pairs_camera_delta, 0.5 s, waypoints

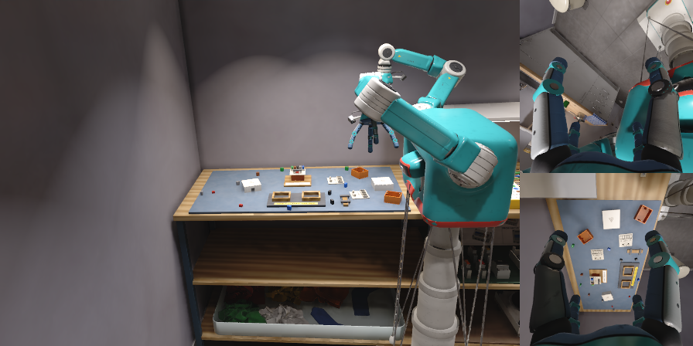R 555 -335 1884, -1 92 38, -78 23 -58, 126, tips 0 -73 123, 72 0 123, 0 72 123, -72 0 123. L 370 -90 1343, 0 99 -13, 14 13 98, 126, tips 0 73 123, 73 0 123, 0 -73 123, -73 0 123. Base. Camera 864, -7 -93 -37

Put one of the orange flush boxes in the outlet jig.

R: position x=-14 y=+45 z=-4 rotation rx=-0.6 ry=-8.4 rz=-3.9 grip=-19 thumb thumb_x=+0 thumb_y=+12 thumb_z=+0 index index_x=-12 index_y=+0 index_z=+0 middle middle_x=+0 middle_y=-12 middle_z=+0 ring ring_x=+12 ring_y=+0 ring_z=+0 | L: position x=+2 y=+0 z=-1 | base forward=+0 left=+0 turn_left=+0.0
